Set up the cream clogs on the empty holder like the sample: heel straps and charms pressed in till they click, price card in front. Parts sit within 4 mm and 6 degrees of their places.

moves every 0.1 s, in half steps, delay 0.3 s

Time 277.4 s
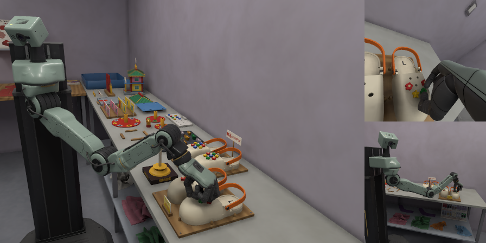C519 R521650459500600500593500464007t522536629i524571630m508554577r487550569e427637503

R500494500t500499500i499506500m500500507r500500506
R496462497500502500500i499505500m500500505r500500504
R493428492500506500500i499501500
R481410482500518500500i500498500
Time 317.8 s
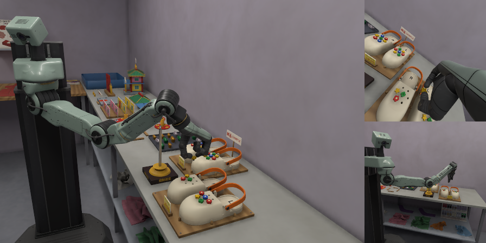C519 R515622487500600500591500541005t522538629i524571631m508553578r487551569e427610508

R503574505
R499568504
R499556504
R500542502
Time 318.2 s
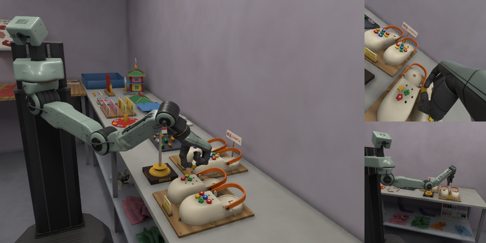C519 R516637488500600500591500541005t522538629i524571631m508553578r487551569e425621510

R500530500
R500514500
hold
hold
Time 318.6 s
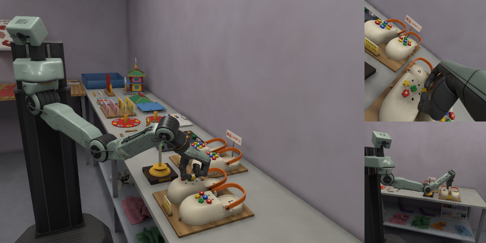C519 R516647489500600500591500541005t522538629i524571631m508553578r487551569e424627512

hold
R498504498500502500500
R498508498502504500500
R500510500502504500500
R500512500
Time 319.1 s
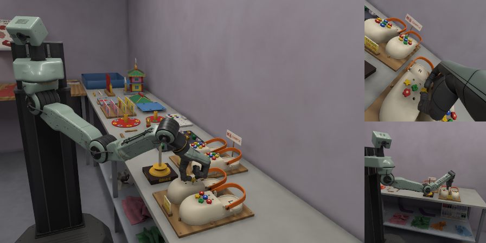C519 R516648489500600499591500541005t522538629i524571631m508553578r487551569e424628512

hold
R500502500
hold
hold
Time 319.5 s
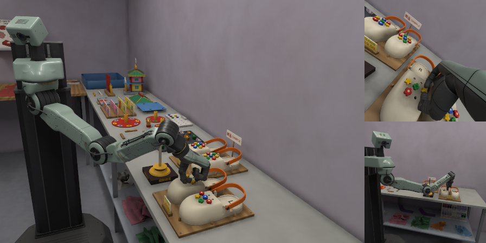C519 R515650489500600500592500539005t522538629i524571631m508553578r487551569e423629512

R500502500
R500504500t501503498i500497498
Rt500501499i500499499
Rt500499500i500501500
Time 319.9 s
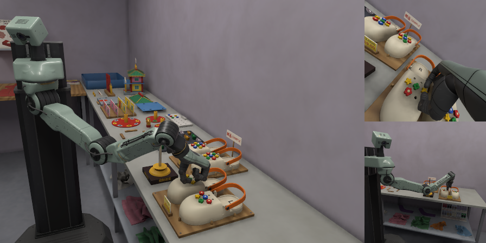C519 R516650489500600500592500539005t522538629i524571631m508553578r487551569e423629512

hold
Rt500499500i500502500
Rt500497500i500505500m500499504r500499504
Rt500498500i499505500m500500507r500499506
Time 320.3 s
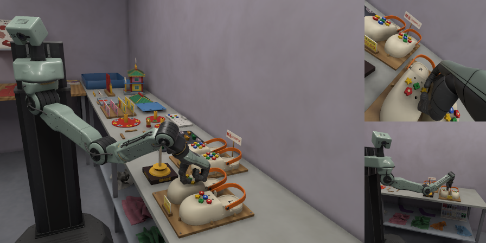C519 R516650489500600500592500539006t523537629i524572631m508553578r487551569e423630512

Rt500499500m500500507r500499507
R500494500m500500507r500499506
R500466500500504500500t500499500i500502500r500498504
R498440502500508500500m500500503r500499503
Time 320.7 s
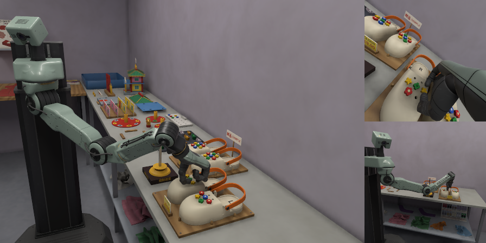C519 R516650489500600500592500539011t522535629i523577631m508553584r487550575e423630512

R497444504500520500500m500500502
R497464504500530500500t500499500
R497480504500534500500
R497486504500536500500
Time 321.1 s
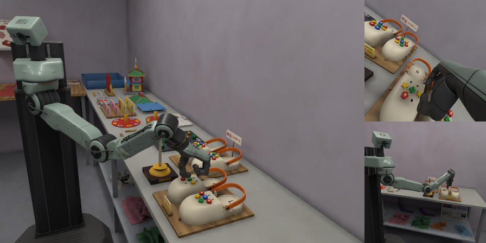C519 R515641489500600500595500531012t522534629i523579631m508552589r487549579e424627512

R497488504500534500500
R497488504500532500500
R497492504500526502500
R499494504498520502500
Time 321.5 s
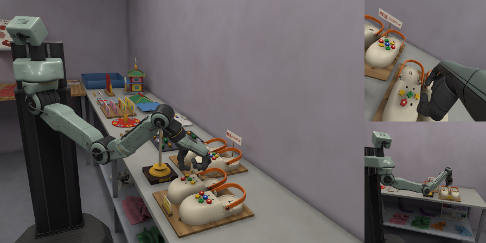C519 R515637490501600501600499505013t522534629i523579631m508552590r487549580e424632516

R500494502498512500500
R500498500
hold
hold
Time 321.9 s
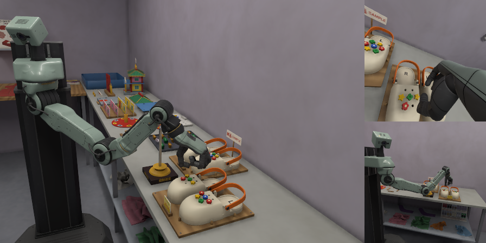C519 R514635490501600500599499489013t522534629i523579631m508552590r487549580e425633519

hold
B493500505
B482500515
B470499525
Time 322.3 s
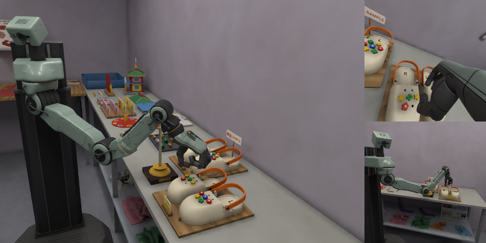C519 R514635490501600500599499489013t522534629i523579631m508552590r487549580e425633519

R500494510 B460499533
B453499537
R498498502 B448498541
B446498545
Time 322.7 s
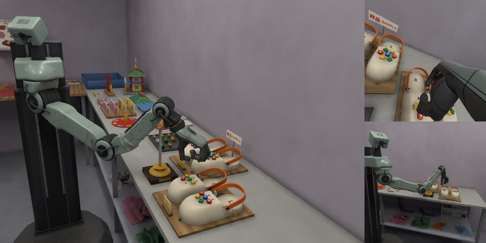C519 R515635515500600500600500496013t522534629i523579631m508552590r487549580e424633536

B448498543
B452498539
B459499533
B469499524
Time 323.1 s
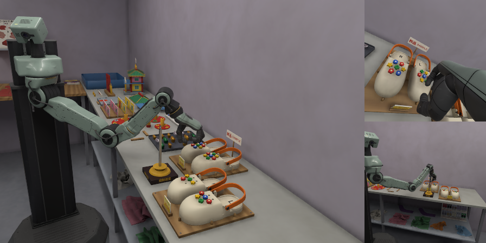C519 R511635561501600500600500509013t522534629i523579631m508552590r487549580e418633570

B481499516
R502502492 B492500507
B499500505
B501500512
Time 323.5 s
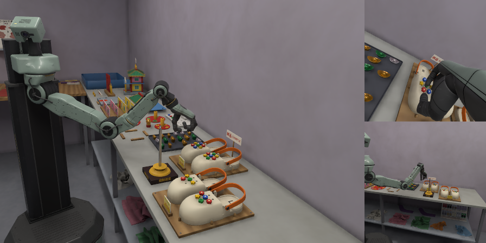C519 R505635588501600499598499517013t522534629i523579631m508552590r487549580e412633590

B500500521
R500498508 B500500530
B500500537
B500500543
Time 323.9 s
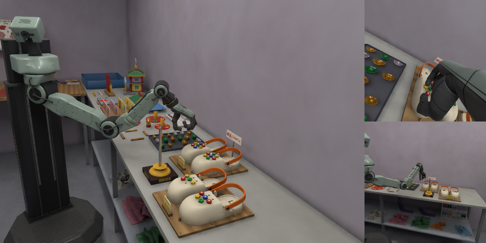C519 R507635594501600500598499521013t522534629i523579631m508552590r487549580e413633593

B500500548
R500500502 B500500554
B500500559
R500500502 B500500562
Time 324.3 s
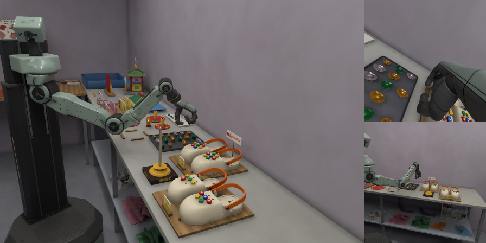C519 R509635621500600500594499533013t522534629i523579631m508552590r487549580e416633608

B500500563
B500500564
R498498500500498500500 B500500564
B500500563
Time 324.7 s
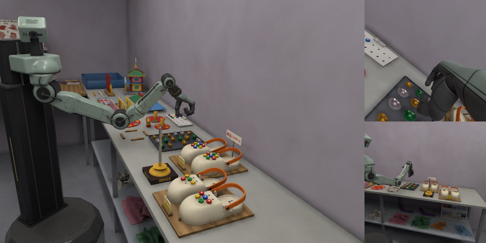C519 R505635660500600500586500551013t522534629i523579631m508552590r487549580e416633629

R500500500 B500500561
B500500558
B500500554
B500500548
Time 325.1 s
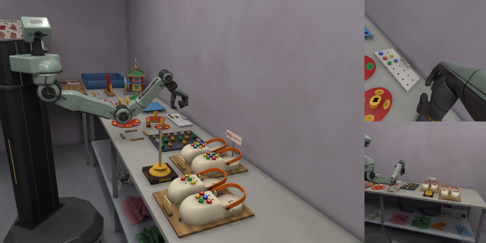C519 R494635698500600500574500567013t522534629i523579631m508552590r487549580e413633650

R500498498 B500500542
B500500535
R501500496 B500500528
B500500520
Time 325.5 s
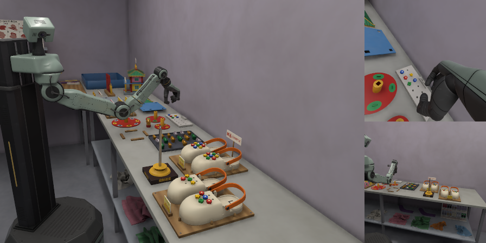C519 R480635726500600500563500578013t522534629i523579631m508552590r487549580e408633666

B500500511
R503500496500502500500
hold
hold
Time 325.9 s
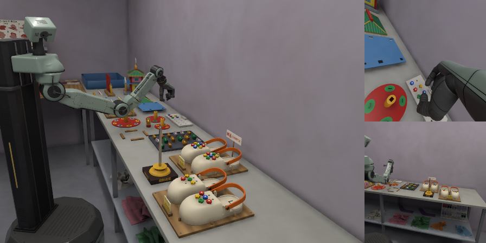C519 R473635737500600500558500582013t522534629i523579631m508552590r487549580e404633673

hold
R516518512500512500500
R534538523500526500500
R542550531500534500500
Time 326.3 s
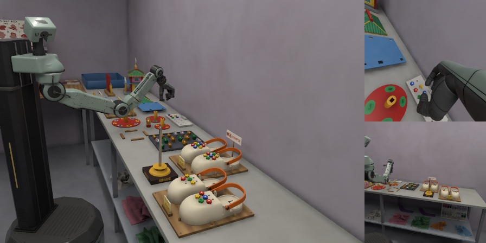C519 R473635737500600500558500581013t522534629i523579631m508552590r487549580e405633673

R546554534500536498500
R546554534500536498500
R544552534500536498500
R540554531500534498500
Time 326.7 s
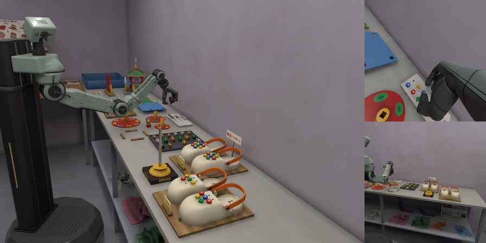C519 R482645743500600500576500565013t522534629i523579631m508552590r487549580e403632676

R535554526501528496500
R521550515501516496500
R507540506500506498500
R502524500500502498500
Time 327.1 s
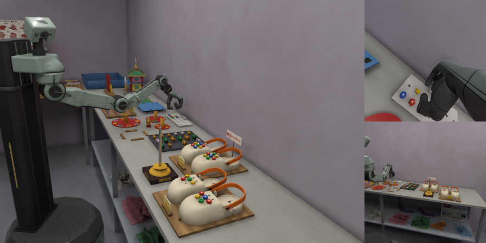C519 R491657749499600500589501545013t522534629i523579631m508552590r487549580e402626681

hold
hold
hold
hold
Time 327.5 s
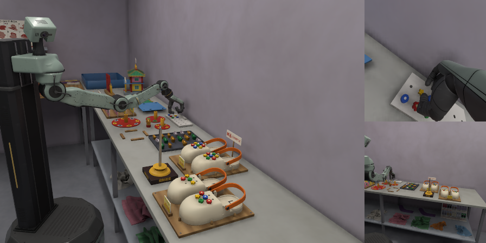C519 R492663750500600500591500542013t522534629i523579631m508552590r487549580e402627681

R498506502
R498512502
R500518502
R500518500
R500512500
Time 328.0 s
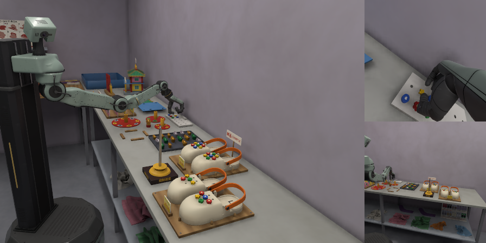C519 R492664750501600500591500542013t522534629i523579631m508552590r487549580e401628681

hold
Ri500500499
Rt500502500i500497499
Rt500505500i500495500
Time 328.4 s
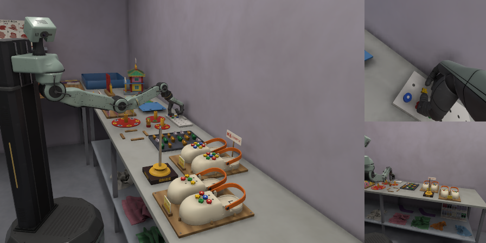C519 R492667750501600500591499542013t522534629i523579631m508552590r487549580e401628681

hold
Ri501495500
Ri501495500
Rt500496500i501495500
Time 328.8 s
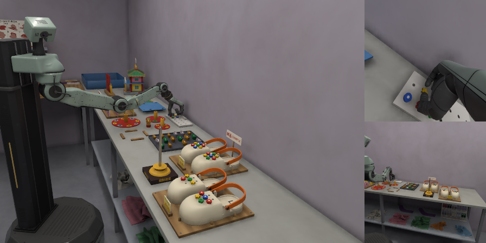C519 R492667750500600500591500542007t522538629i524575631m508552590r487549580e401628681

Rt500499499i500499499m500500499
Rt500502498i500498498m500500496r500500497
Rr500500496
R498492500t500504499i500497498m500500496
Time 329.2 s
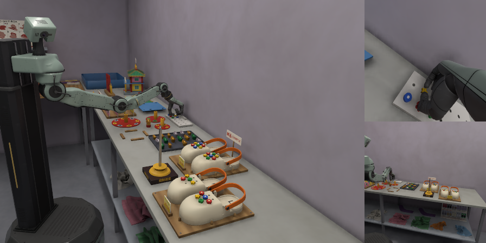C519 R492667750501600500591500542006t522536628i524571631m508552589r487549580e401629681

R500482500i501496498m500500496r500500497
R500472500m500500496r500500497
R500466500i501496499m500500496r500500497
R500476500m500500496r500500497
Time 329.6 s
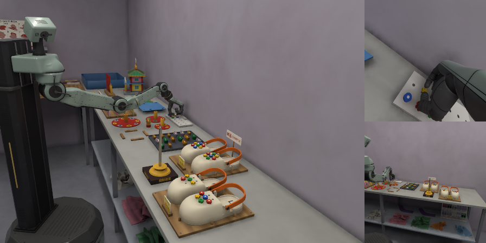C519 R492665750500600500591500542005t522537628i524571630m508553584r487549575e401628681

Rr500501497
Rm500501498
hold
R500494500r499501498
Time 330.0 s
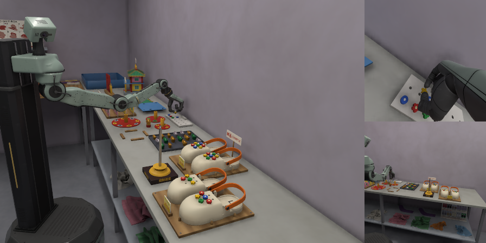C519 R492661750501600500591500542005t522537629i525571631m508553579r487549571e402626681

R498472498500502500500
R495446497
R487426493500504500500
R480414490500506500500
R474414486500508502500
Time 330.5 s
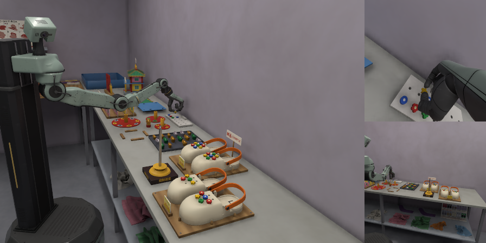C519 R492656750501600500591499542006t522537629i525571631m508553578r486551569e402624682

R469418483500510502500
R463424480500512500500
R463432480498512502500
R469444483498510502500
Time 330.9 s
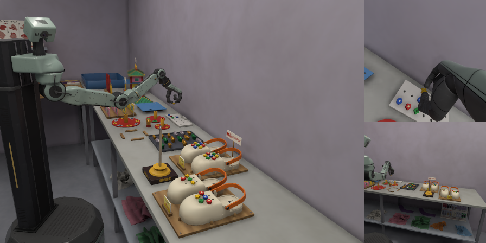C519 R487638748501600501593499537006t522537629i525571631m508553578r486551569e402621684

R476458487500508502500
R485478493
hold
hold
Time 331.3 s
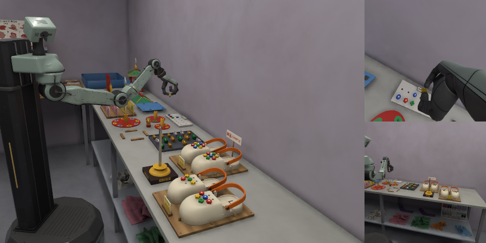C519 R480624744501600501596499529006t522537629i525571631m508553578r486551569e400620686

hold
hold
hold
B500500499
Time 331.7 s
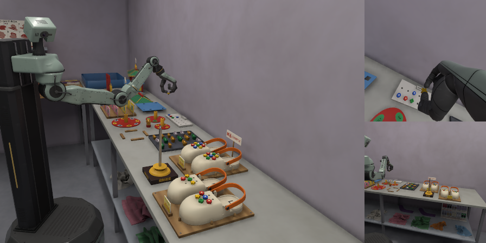C519 R478623743500600500596500528006t522537629i525571631m508554578r486551569e400619686

B500500493
B500500484
B500500475
R503500496 B500500467
R503500496 B500500460
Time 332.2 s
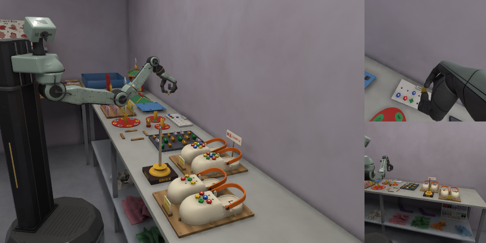C519 R480623741500600500596500527006t522537629i525571631m508553578r486551569e402619684

B500500454
B500500449
R500498498 B500500444
R500498498500502500500 B500500440
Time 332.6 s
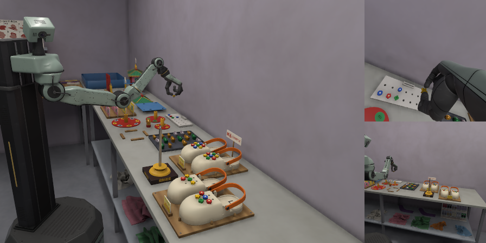C519 R492623721500600500599500516006t522537629i525571631m508553578r486551569e409619672

R498500498 B500500438
R498500498 B500500436
B500500435
B500500436
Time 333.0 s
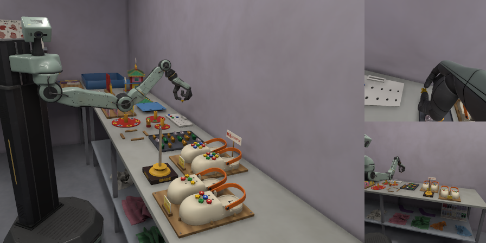C519 R507623686500600500600500497006t522537629i525571631m508554578r486551569e416619652

B500500438
Rt502504498 B500500440
B500500444
B500500449
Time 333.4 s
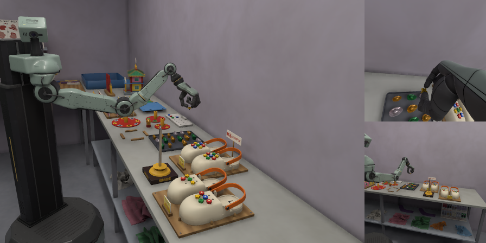C519 R515623644500600500597500477006t522537629i525571631m508554578r486551569e420619629

R500500502 B500500454
B500500460
R500500502 B500500468
B500500476
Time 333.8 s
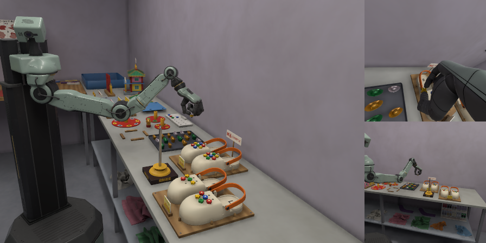C519 R516623608500600500592500461006t523537628i525571631m508553578r486551569e419619611

R502500502 B500500484
R501500504498498500500 B500500492
B503500496
B511500493
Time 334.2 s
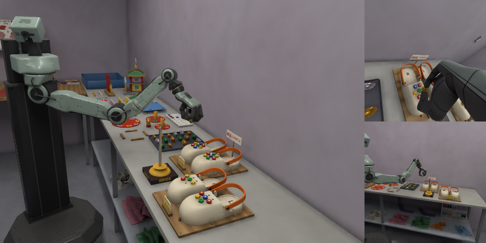C519 R514623589500600500588500453006t523537628i525571631m508553578r486551569e418619602

B522500486
B532499479
R502504492 B541499473
B548499470
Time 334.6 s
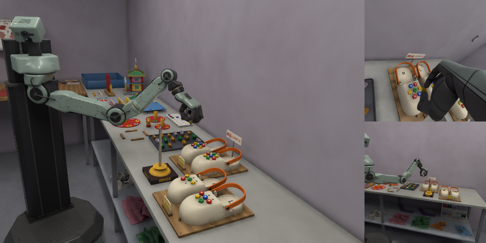C519 R515622583501600499588499452006t523537628i525571631m508553578r486551569e421619596

B553498467
R500500498 B555498463
B556498464
B555498466
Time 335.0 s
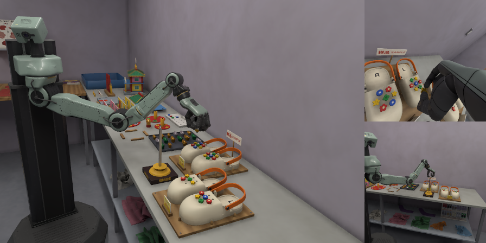C519 R523623549500600499583499444006t523537628i525571631m508553578r486551569e430620569

Rt499504498 B551498468
B545499472
B537499477
B527499482
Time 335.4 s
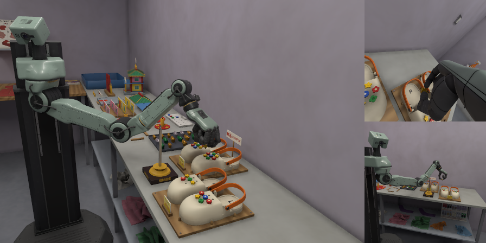C519 R528623505500600500576500435006t523537628i525571631m508553578r486551569e438619536

R499498506 B517500488
hold
hold
hold
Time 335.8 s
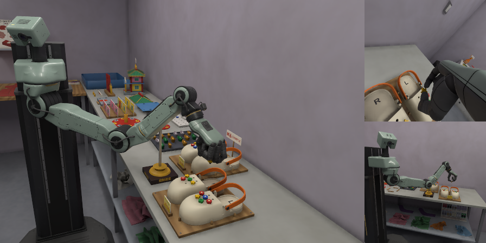C519 R529623478500600500572500430006t522537628i525571631m508554578r486551569e441619518

hold
R501500496
R500500498
hold
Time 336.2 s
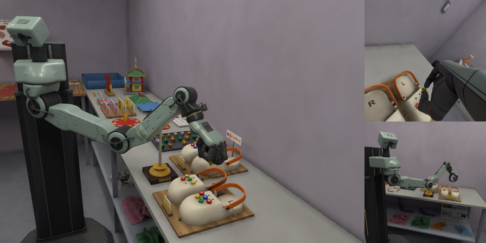C519 R529622478500600499571499430006t522537628i525571631m508553578r486551569e441620518

hold
hold
hold
R503520476500510500500
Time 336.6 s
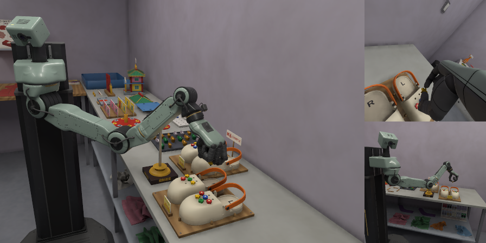C519 R529623478500600499571500430006t522537628i525571631m508554578r486551569e441619518

R506542450500518500500
R508562442500520500500
R509570447500520500500
R505572464500514500500
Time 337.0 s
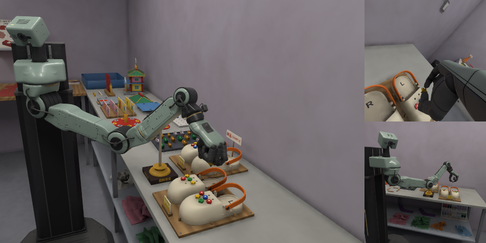C519 R530626474500600499568500426006t522537628i525571631m508554578r486551569e441619517

R502564482498508498500
R500552492
R501538496
R500518498
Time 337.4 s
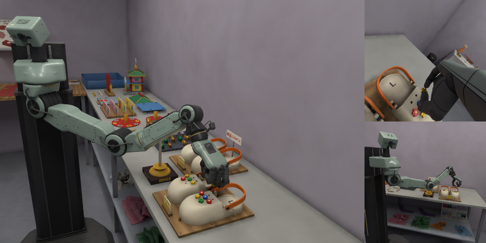C519 R531641464499600500558501419006t522537628i525571631m508554578r486551569e439624515

hold
hold
R500504500
R502508502
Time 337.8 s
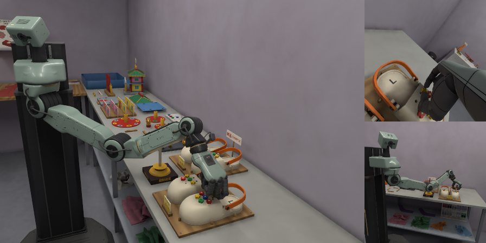C519 R531648464500600500557499418006t522537628i525571631m508554578r486551569e438627515

R502512502
R500512500
Rt501503499
hold
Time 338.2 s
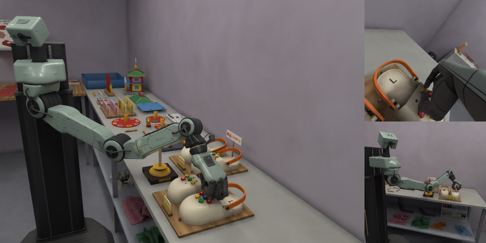C519 R532649464500600499557499418006t522537628i525571631m508554578r486551569e437628515

hold
R500502500
R500504500i500497499
R500504500t500501500i500499500
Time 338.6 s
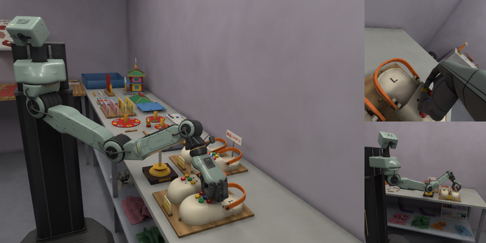C519 R531650464500600499557499418006t522537629i525571631m508554578r486551569e437628515

Rt500499500i500501500
hold
Rt500499500i500502500
Rt500498500i500502500
